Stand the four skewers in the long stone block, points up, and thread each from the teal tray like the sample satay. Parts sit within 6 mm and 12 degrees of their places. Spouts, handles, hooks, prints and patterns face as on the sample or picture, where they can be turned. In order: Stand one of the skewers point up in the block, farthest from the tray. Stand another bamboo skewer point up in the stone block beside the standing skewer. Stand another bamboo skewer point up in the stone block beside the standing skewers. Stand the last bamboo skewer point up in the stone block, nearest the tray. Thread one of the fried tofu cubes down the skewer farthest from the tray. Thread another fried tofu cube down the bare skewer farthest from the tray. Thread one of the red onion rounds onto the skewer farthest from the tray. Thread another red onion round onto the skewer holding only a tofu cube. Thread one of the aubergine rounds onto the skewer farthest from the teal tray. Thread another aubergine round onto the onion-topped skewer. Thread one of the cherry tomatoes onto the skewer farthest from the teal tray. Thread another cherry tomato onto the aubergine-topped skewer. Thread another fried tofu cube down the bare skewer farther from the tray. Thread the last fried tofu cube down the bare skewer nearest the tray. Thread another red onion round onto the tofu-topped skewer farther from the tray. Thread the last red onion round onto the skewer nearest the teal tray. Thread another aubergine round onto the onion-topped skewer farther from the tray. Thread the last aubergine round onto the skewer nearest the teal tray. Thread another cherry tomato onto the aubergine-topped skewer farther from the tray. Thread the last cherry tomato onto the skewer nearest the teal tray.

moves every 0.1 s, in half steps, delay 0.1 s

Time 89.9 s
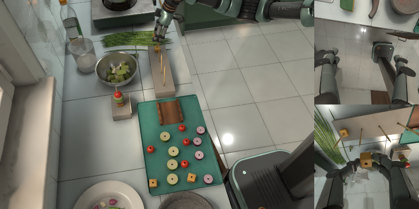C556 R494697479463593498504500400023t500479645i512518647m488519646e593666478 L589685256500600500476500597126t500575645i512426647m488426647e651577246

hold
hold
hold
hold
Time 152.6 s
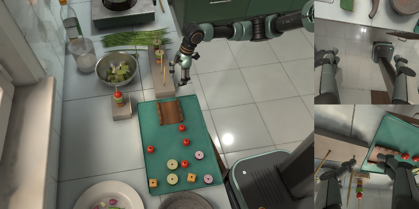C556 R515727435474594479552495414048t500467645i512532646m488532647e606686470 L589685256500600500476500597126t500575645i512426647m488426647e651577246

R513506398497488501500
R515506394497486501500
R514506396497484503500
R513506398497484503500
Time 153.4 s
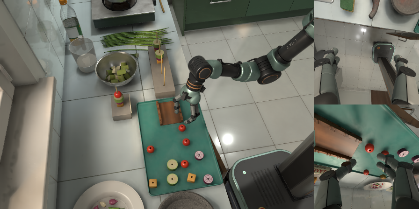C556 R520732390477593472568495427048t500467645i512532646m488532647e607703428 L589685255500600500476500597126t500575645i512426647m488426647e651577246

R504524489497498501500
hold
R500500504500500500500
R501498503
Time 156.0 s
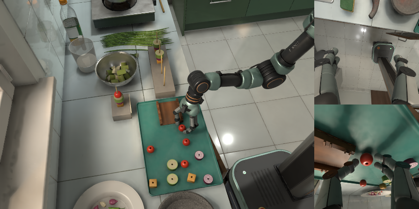C556 R520748388477593471570495428034t500474645i512525646m488525646e610705424 L589685256500600500476500597126t500575645i512426647m488426647e651577246

R502500501
Rt500497501
Rm500502500
Ri500502500
hold
Ri500502500
Rt500504500i500497500m500495500
Rt500505500i500496500
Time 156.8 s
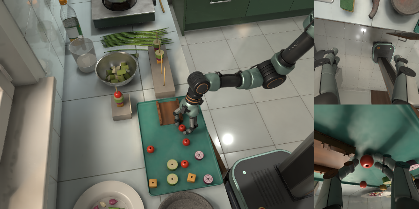C556 R520749388477593471570495428036t500473645i512526646m488526647e611705424 L589685256500600500476500597126t500575645i512426647m488426647e651577246

Rt500505500m500495500
Rt500505500i500496500m500495500
R499498502t500505500i500496500m500495500
Rt500505500i500496500m500495500
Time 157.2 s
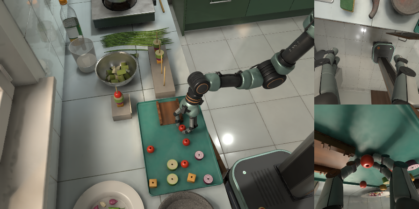C556 R520749388477593471570495428025t500479645i512522646m488520647e611705424 L589685256500600500476500597126t500575645i512426647m488426647e651577246

R501494503t500499500i500499500m500499500
R503476503t500503499i500498500m500497499
R501454507t500506498i500496499m500496498
R495432524499504502500i500497499
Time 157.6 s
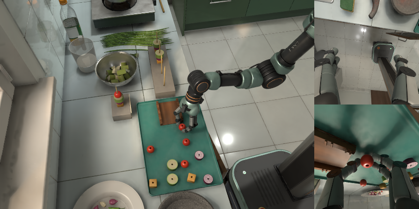C556 R520745388477593471570495428023t500480646i512521647m488519647e610705424 L589685256500600500476500597126t500575645i512426647m488426647e651577246

R490420546497506501500t500507498i500496499m500496499
R487420564498508499500
R485426576500512500500m500495499
R485430580500512500500
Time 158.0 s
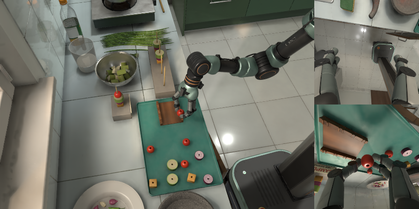C556 R518729399475593472566495425021t500481646i512520647m488518647e606702434 L589685256500600500476500597126t500575645i512426647m488426647e651577246

R485432580500510500500
R483430579500512500500
R484432578500512500500
R485434580500512500500
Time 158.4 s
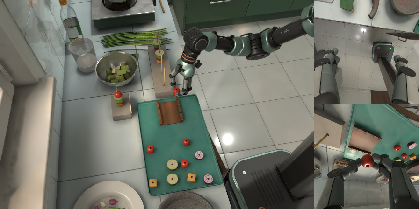C556 R514714416472593474559495419021t500481646i512520647m488518647e600693452 L589685256500600500476500597126t500575645i512426647m488426647e651577246

R483438586500512500500
R481450591500514500500
R482462594500514500500
R479474600500514500500
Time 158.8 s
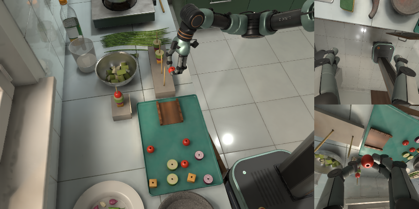C556 R509701438470593478549495413021t500481646i512520647m488518647e597677473 L589685256500600500476500597126t500575645i512426647m488426647e651577246

R479486600500514500500
R479492601500516500500
R481498602500516500500
R481500602500514500500
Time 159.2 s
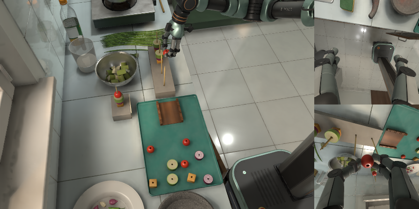C556 R504700460468593480539494408021t500481646i512520647m488518647e599666482 L589685256500600500476500597126t500575645i512426647m488426647e651577246

R478500603502514501500
R479498601501516503500
R480498598501516503500
R479498600502516501500
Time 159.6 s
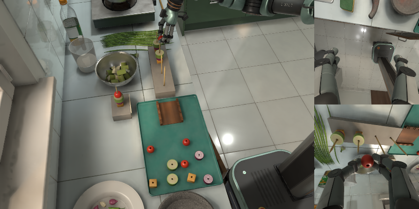C556 R499700480466593484530494405021t500481646i512520647m488518647e597662484 L589685256500600500476500597126t500575645i512426647m488426647e651577246

R480498598502514501500
R485500576500512500500
R489500554502508501500
R497498525502504501500
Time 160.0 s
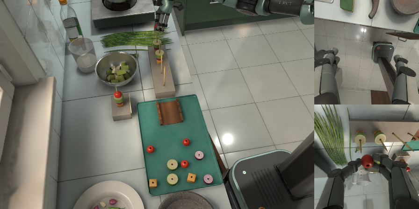C556 R495701499465592486521493402021t500481646i512520647m488518647e591659481 L589685256500600500476500597126t500575645i512426647m488426647e651577246

R501496507
hold
hold
hold
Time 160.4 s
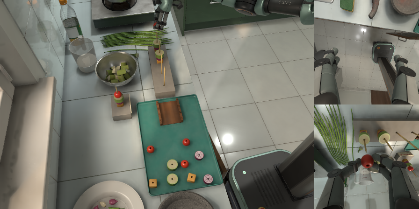C556 R494700501464592487519494402021t500481646i512520647m488518647e589658480 L589685256500600500476500597126t500575645i512426647m488426647e651577246

hold
R503498497
R504498495
Ri500495498m500496499
hold
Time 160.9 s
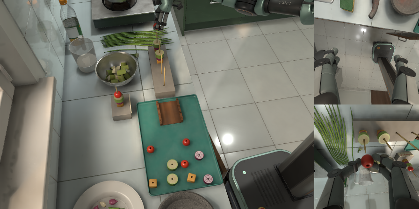C556 R494701500464593488519494402021t500481646i512520646m488518647e589658480 L589685256500600500476500597126t500575645i512426647m488426647e651577246

hold
hold
Rt500505498i500497499m500497499
Rt500504498
hold
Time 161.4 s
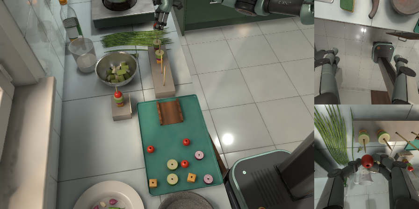C556 R494701500464593488519494402020t500481645i512520646m488518647e589658480 L589685256500600500476500597126t500575645i512426647m488426647e651577246

Rt500504499
R504504500
R504518501503500499500
R503528503
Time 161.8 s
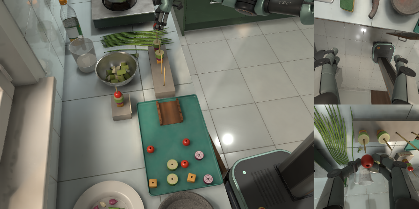C556 R494701500464592488519494402021t500481645i512520646m488518647e590658480 L589685256500600500476500597126t500575645i512426647m488426647e651577246

R502530501
R503530503
R505528504
R505532504
